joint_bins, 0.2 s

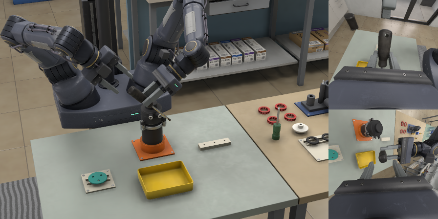R joints 13 37 48 61 -6 85 23, 524 -56 356, -5 66 -75, -6 74 67, 55. L joints -7 28 2 85 38 62 86, 518 16 276, 6 -81 -58, -100 -8 0, 31. Torso joints 530. Base. Camera 1968 -352 1146, -82 24 -52, 30 95 -2

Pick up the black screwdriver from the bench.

128 128 128 134 128 122 128 127 128 128 128 129 128 127 129 42 128 128 128 128
